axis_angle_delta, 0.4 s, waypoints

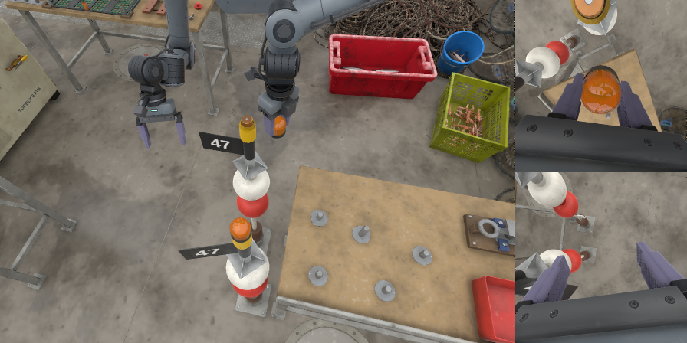R 410 -300 1110, 43 4 -90, 10 -100 0, 94. L 414 31 1184, 0 0 -100, -66 75 0, 47. Base. Camera 932 -14 1808, -51 -1 -86, 0 100 -1

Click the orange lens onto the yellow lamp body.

right position: 0.0 0.0 0.0
left position: -4.5 -7.4 1.0; rotation: 0.01 -0.01 -1.00 14.6; gripper: 3.8
base: 0.0 0.0 0.0
